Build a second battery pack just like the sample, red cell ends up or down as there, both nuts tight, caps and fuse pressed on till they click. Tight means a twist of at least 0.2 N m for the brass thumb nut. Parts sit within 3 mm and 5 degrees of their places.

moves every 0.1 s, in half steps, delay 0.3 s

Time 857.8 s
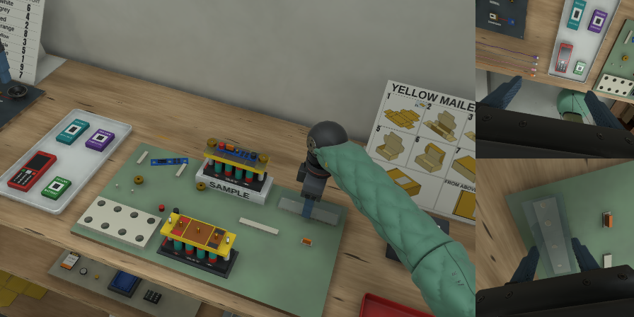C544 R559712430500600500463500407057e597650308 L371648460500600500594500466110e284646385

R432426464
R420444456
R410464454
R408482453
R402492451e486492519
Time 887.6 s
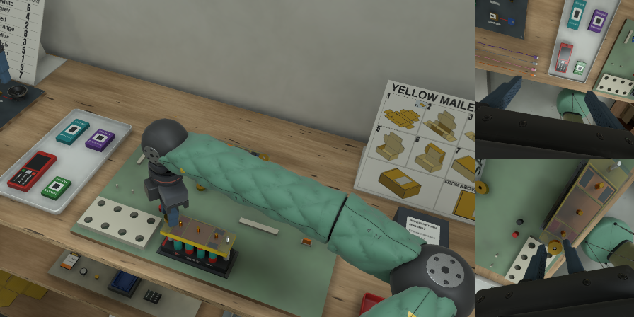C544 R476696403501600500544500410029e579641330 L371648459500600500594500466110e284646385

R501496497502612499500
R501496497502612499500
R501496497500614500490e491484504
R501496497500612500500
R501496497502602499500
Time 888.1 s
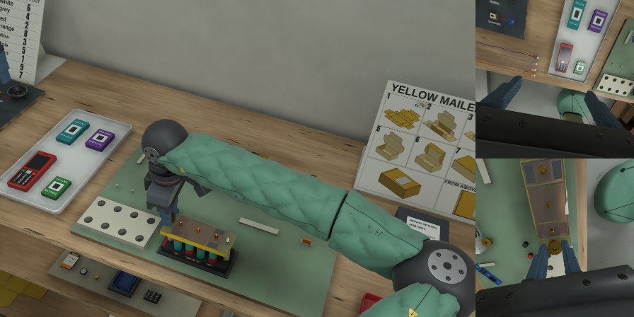C544 R476696403501600500462500407023e578637329 L371648459500600500594500466110e284646385

R501496497502566499500
R501496497500516500514
R501496497500458500506e495510509
R501496497502412499500
R501498497502390499500
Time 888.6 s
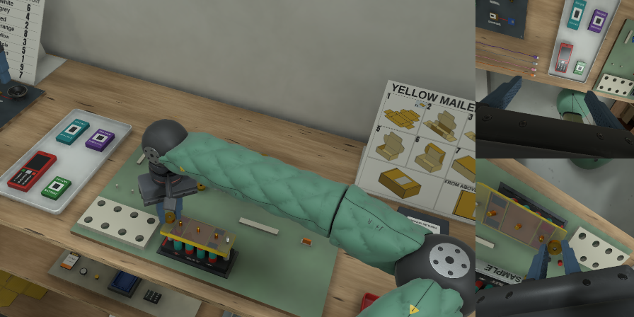C544 R476696403500600500407500463023e577633328 L371648460500600500594500466110e284646385

R501498497500390500500e497528512
R501498497500388500500
R501498497500390500500
R501498497500388500500e495528513
R499498498500396500500
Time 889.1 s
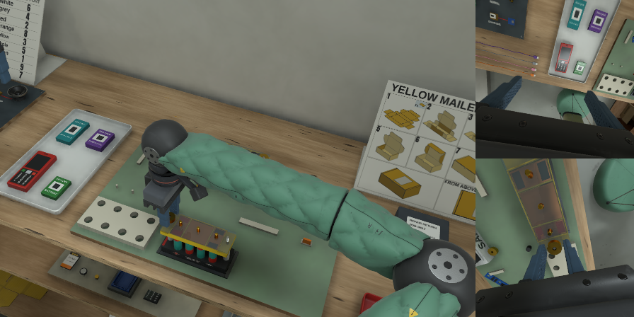C544 R476696403500600500466500406029e578636329 L371648460500600500594500466110e284646385

R499496498500436500500
R501498497500484500488
R501498497500542500500
R501498497500588500500e494486502
R501498497500608500500
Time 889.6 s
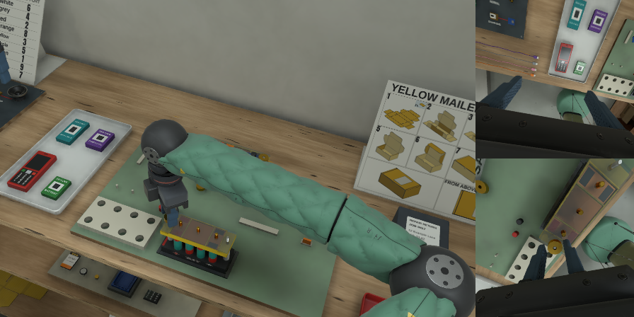C544 R475696403500600500544500410029e579641330 L371648459500600500594500466110e284646385

R501498497500610500500
R501498497500612500500e494486502
R501498497500612500490
R501498497500612500500
R501498497500604500500e491484504
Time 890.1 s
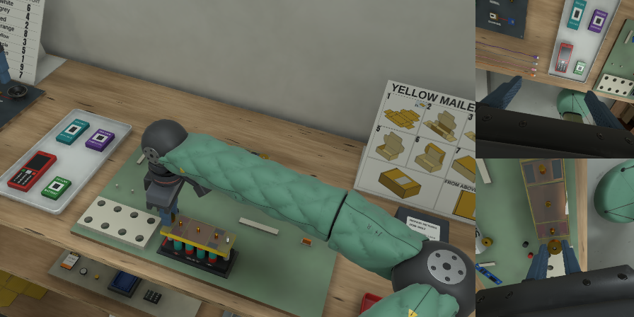C544 R476696403500600500462500407023e578638329 L371648459500600500594500466110e284646385

R501498497500564500500
R501498497500514500515
R501498497500458500506
R501498497500412500500
R501498497500390500500e498528512
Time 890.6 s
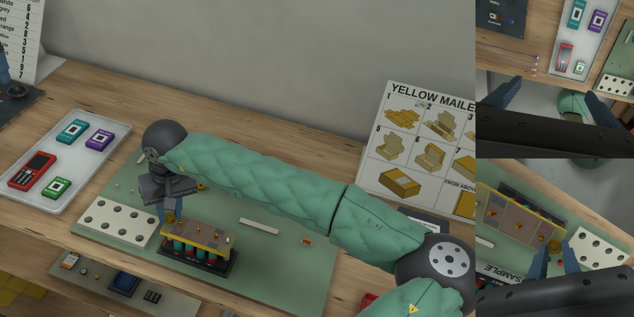C544 R476696403500600500407500464023e577632328 L371648459500600500594500466110e284646385

R501496497500390500500
R500496496500388500500
R501498497500388500500e500526509
R501496497500388500500
R501498497500396500500
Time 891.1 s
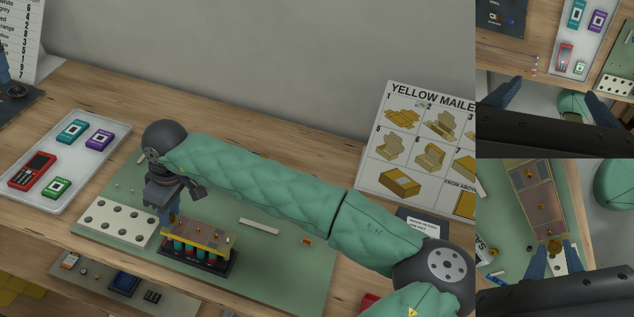C544 R476697403500600500465500406029e578636329 L371648459500600500594500466110e284646385

R501498497500436500500
R501496497500484500488
R501496497500542500500
R501498497500588500500e492490506
R501498497500608500500
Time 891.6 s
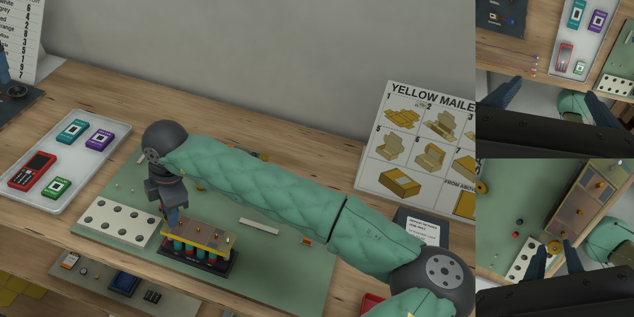C544 R476696403500600500544500410029e579642330 L371648460500600500594500466110e284646385

R501496497500608500500e493484503
R501498497503610501500
R501498497502612499500
R501498497500612500493e491482504
R501498497500602500504
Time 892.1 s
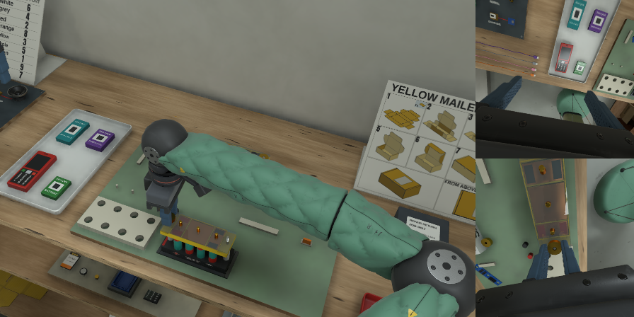C544 R476697403500600500462500408022e578638329 L371648459500600500594500466110e284646385

R501498497500566500500
R501498497500518500515
R501498497500458500508
R501496497500412500500e497526512
R501496497500392500500
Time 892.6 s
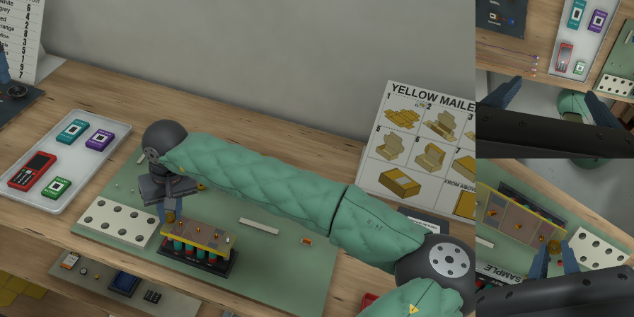C544 R476697403500600500407500463032e577632329 L371648459500600500594500466110e284646385

R501496497500388500500e500524509
R501498497500390500500
R501496497500390500500
R501498497500388500500e500526509
R501500497500396500500
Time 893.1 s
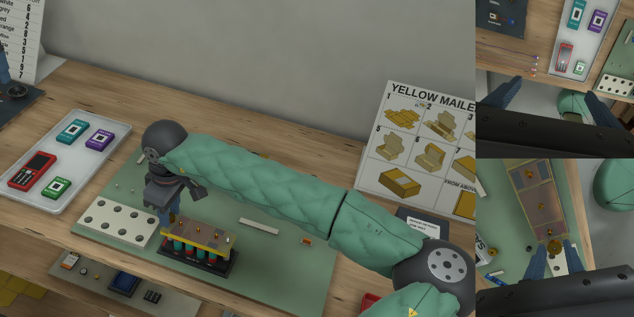C544 R476697403500600500466500406030e578637329 L371648460500600500594500466110e284646385

R501496497500436500500
R501496497500476500500
hold
hold
R501498497500546500487
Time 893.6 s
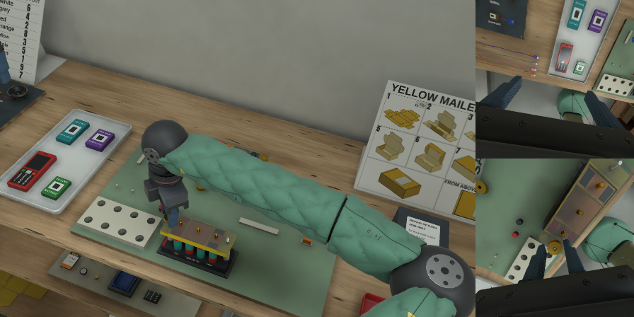C544 R476696403500600500544500410030e579641330 L371648460500600500594500466110e284646385

R501498497500592500500
R501498497501610502500e493486503
R501496497501610502500
R501498497500612500500
R501498497500612500492e491482504
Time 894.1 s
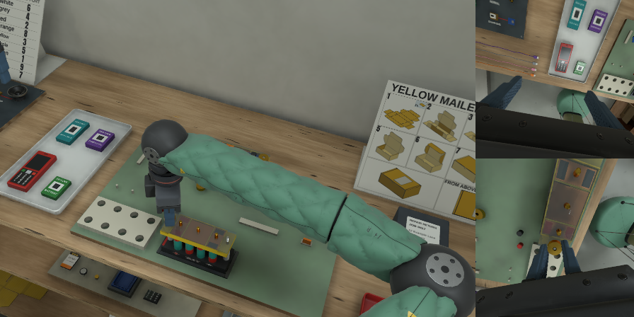C544 R476697403500600500502500400023e578640330 L371648459500600500594500466110e284646385

R501498497500610500500
R501498497500604500500
R501496497500564500500
R501496497500514500515
R501496497500458500507
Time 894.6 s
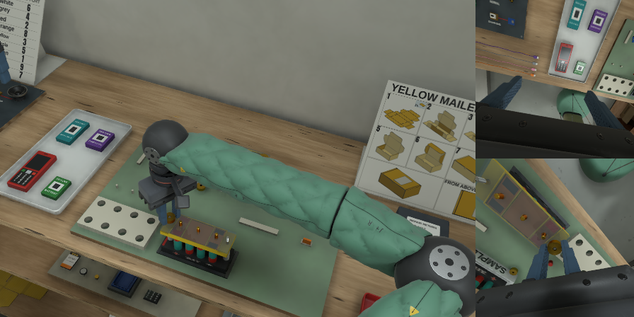C544 R476697403500600500415500448023e578634329 L371648459500600500594500466110e284646385

R501496497502412499500e496518511
R501498497502392499500
R499498498500390500500
R501498497500388500500
R501498497500388500500e498524510
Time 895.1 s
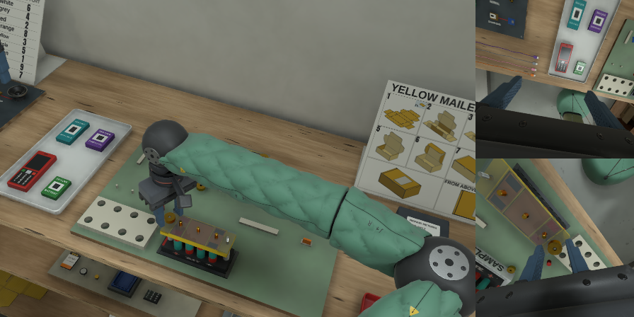C544 R476697403500600500431500428038e578634329 L371648460500600500594500466110e284646385

R501498497500390500500
R499496498500396500500
R501496497500436500500
R501498497500484500487
R501498497500544500500
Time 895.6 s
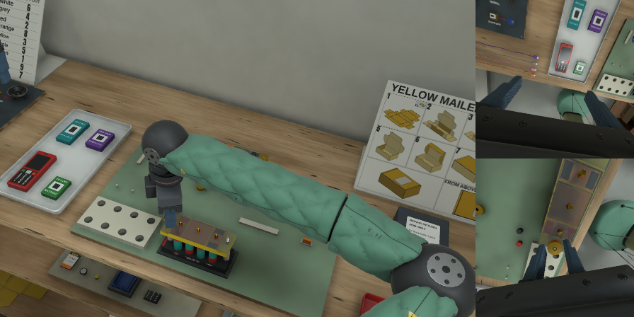C544 R476697403500600500527500404030e579640330 L371648459500600500594500466110e284646385

R501498497500588500500e492490506
R501498497500608500500
R501498497500610500500e491482504
R501498497500612500492
R501498497500610500500
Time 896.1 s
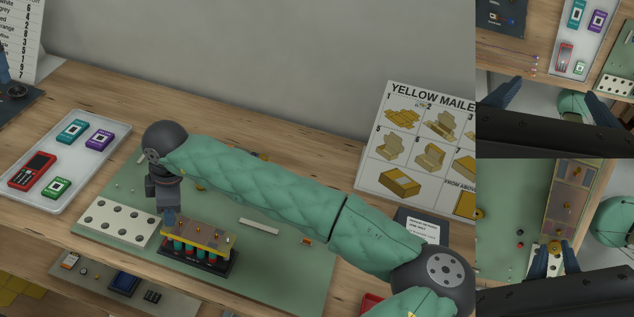C544 R476697403500600500492500400023e578639330 L371648459500600500594500466110e284646385

R501498497500612500500e493484503
R501498497500606500500
R501498497500564500500
R501498497500524500500
hold
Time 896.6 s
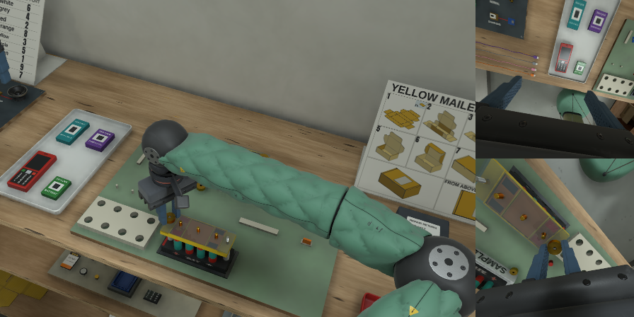C544 R476697403500600500411500455023e577633329 L371648459500600500594500466110e284646385

hold
R501498497500500500515
R501498497500500500507
hold
hold
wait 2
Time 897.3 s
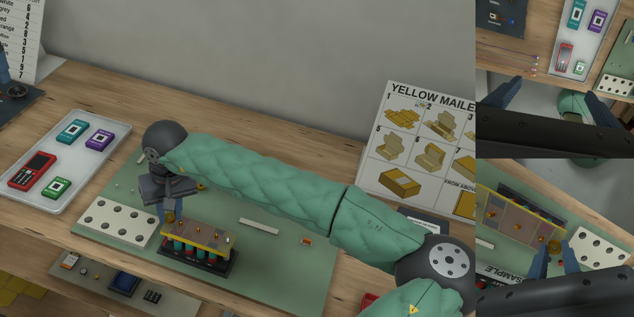C544 R476697403500600500407500465023e577633329 L371648459500600500594500466110e284646385

R503476503
R506460513503504501508
R514466542512522503500
R526484574522540506500
R534494594527550506500e491502510
R538496601529552502500
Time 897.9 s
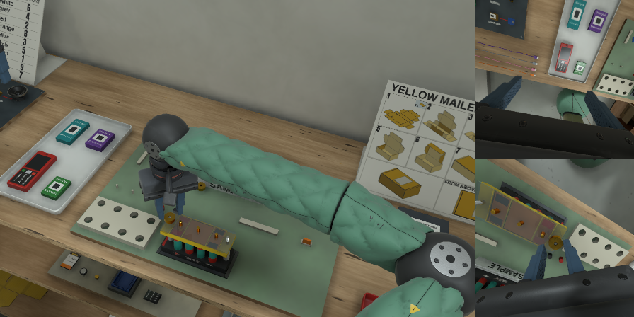C544 R476693405500600500406500465030e577631328 L371648460500600500594500466110e284646385

R538500603532556499500
R539508599535558496500
R535530585530550494500
R529550566520536496500e468522538
R522570545512520497500
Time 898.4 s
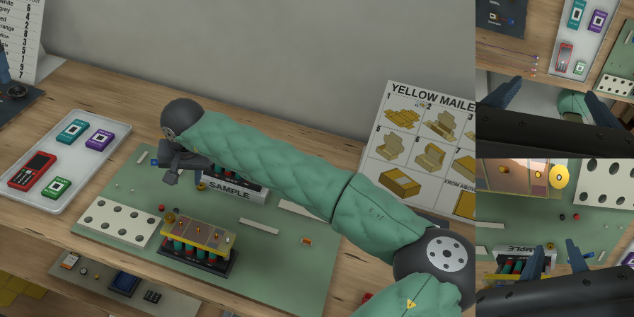C544 R484692429502597524400500509038e575630330 L371648460500600500594500466110e284646385

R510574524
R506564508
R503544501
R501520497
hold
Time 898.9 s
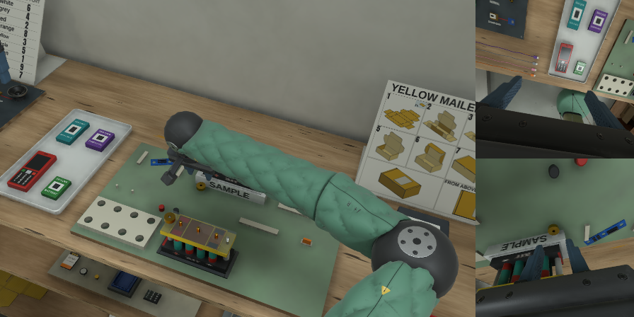C544 R491706446514592536407500537038e571635336 L371648460500600500594500466110e284646385

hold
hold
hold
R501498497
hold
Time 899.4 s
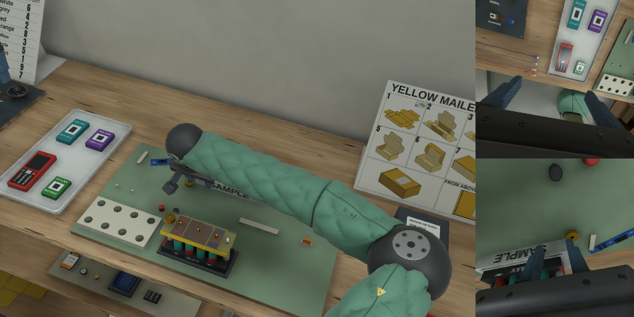C544 R491713446514592537407500536038e571639337 L371648459500600500594500466110e284646385

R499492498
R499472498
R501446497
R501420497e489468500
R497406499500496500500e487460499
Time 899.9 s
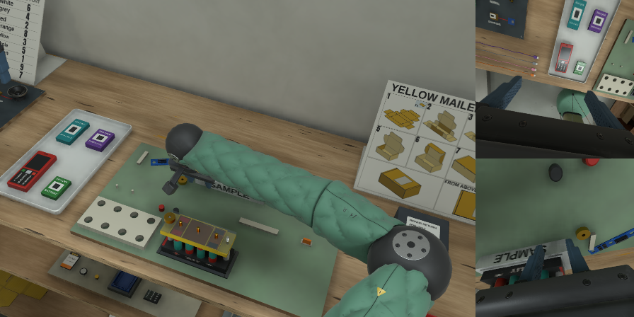C544 R491712446514592536407500536038e571639337 L371648460500600500594500466110e284646385

R488414503496480502500
R485438505492462501500
R485460506489442500500
R484478503486426502500
R485488500485418500500
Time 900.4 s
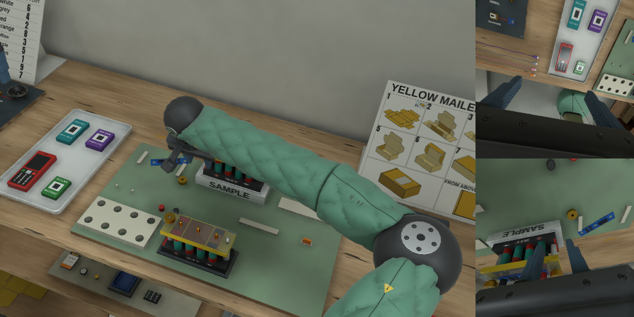C544 R490694447512592536405500531038e570630335 L371647459500600500594500466110e284646385

R485492500486418497500
R485492500487420495500
R485494500486420493500
R486498502487420490500
R487502501491418489500e457516541
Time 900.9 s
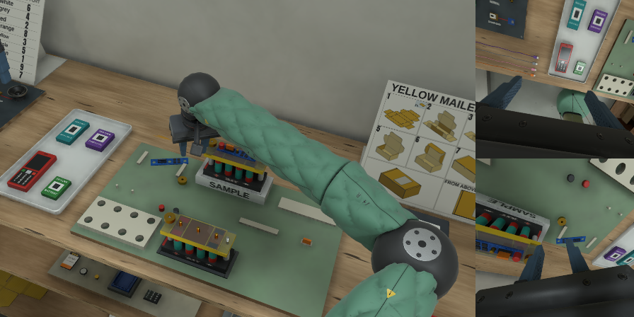C544 R485688448491597524406500465038e570635336 L371648460500600500594500466110e284646385

R491508500492420486500
R494508501494418485500
R494512501495418485500
R496518502498426486500
R493542503500442489500
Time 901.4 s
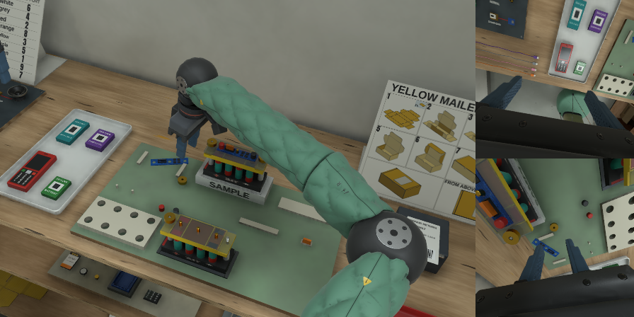C544 R482688449490599505455500411038e563638343 L371648460500600500594500466110e284646385

R492564506501466493500
R493582505501484497500
R496582502e483546521
R497566499
R499542498
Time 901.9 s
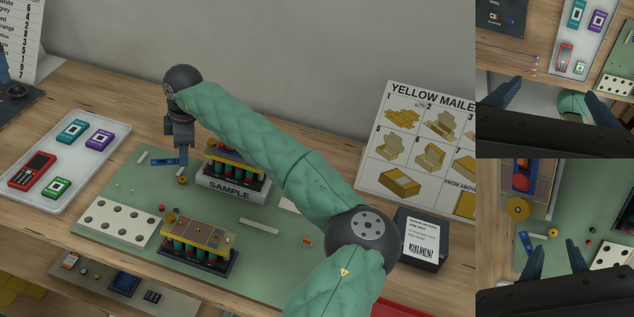C544 R480698451500600500513500401038e557643349 L371648459500600500594500466110e284646385

R501518497
hold
R501496497
hold
R501500497
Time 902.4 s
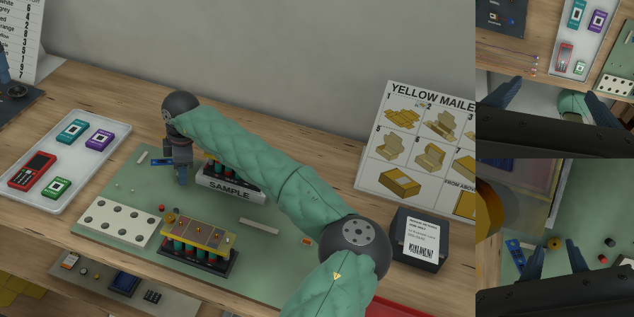C544 R479714451500600500515500401038e556650350 L371648460500600500594500466110e284646385

R501504497500506500500
R501510497500514500500
R499510498500516500500
R499508498500512500500
hold
hold
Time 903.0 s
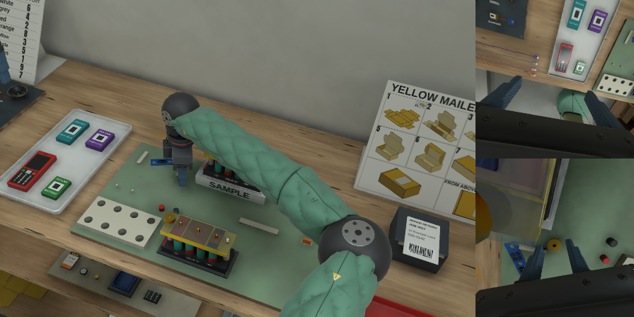C544 R479715451500600500510500400038e556651351 L371648460500600500594500466110e284646385

R501496497500500500462
hold
hold
hold
hold
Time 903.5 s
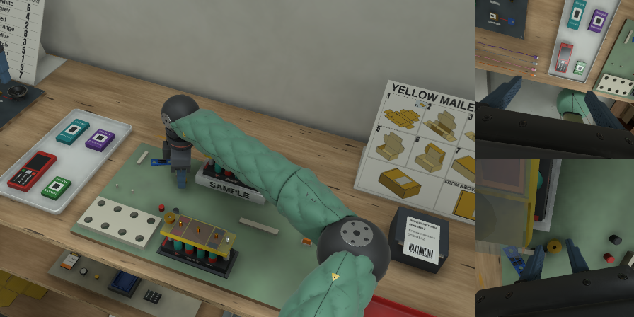C544 R479717451500600500504500400032e556651351 L371648459500600500594500466110e284646385

hold
R501478497
R502454495
R502428490
R506416484
R511408476
R517408464
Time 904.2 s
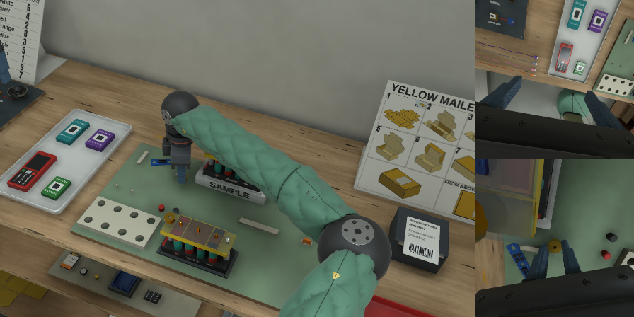C544 R479713451500600500504500400023e556649350 L371648460500600500594500466110e284646385

R524414450500496500500e522462475
R529428437500492500500
R534444424498484501500
R539458415498476501500
R542474412498476501500
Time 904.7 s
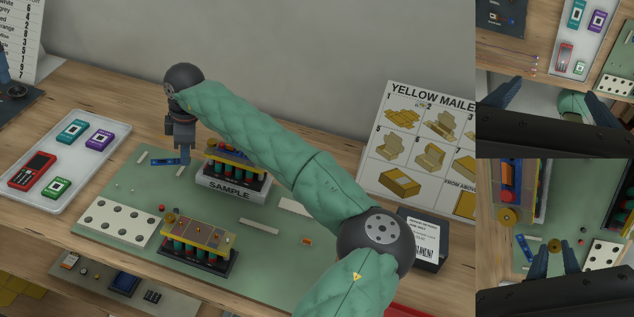C544 R482690444500600500506500400023e562638344 L371648460500600500594500466110e284646385

R545486408499476498500
R543496409497478499500
R543498407498478501500e553510442
R544502407498476501500e554512437
R543502409498474501500e550516439
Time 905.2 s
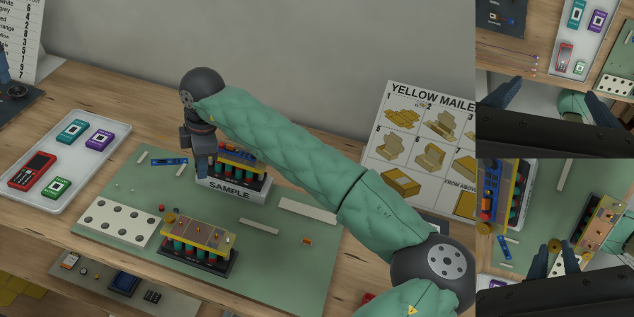C544 R493680422501600500525500403023e578634328 L371647459500600500594500466110e284646385

R539506415498482501500
R533508427500492500500
R523516448
R512520473
R504514489
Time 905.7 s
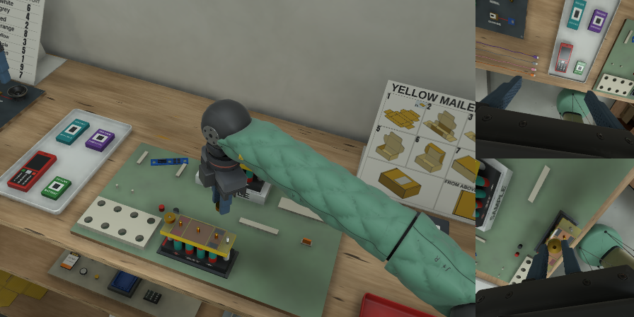C544 R504681398500600500544500410023e593636309 L371647459500600500594500466110e284646385

hold
hold
hold
R501510497
R501524497
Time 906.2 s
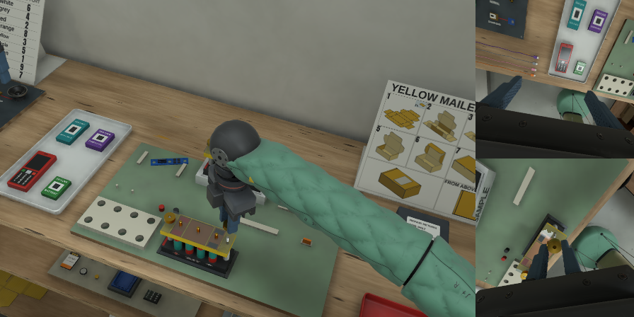C544 R507685391501600500545500411023e598639303 L371648460500600500594500466110e284646385

R501530497
R501526497
R501518497
R500512496
R500510496e498504505
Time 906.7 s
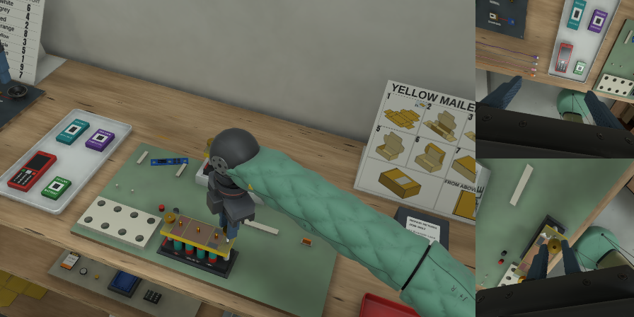C544 R507690391500600500545500411023e598641304 L371648460500600500594500466110e284646385

R501508497
R501508497
R501508497
hold
hold
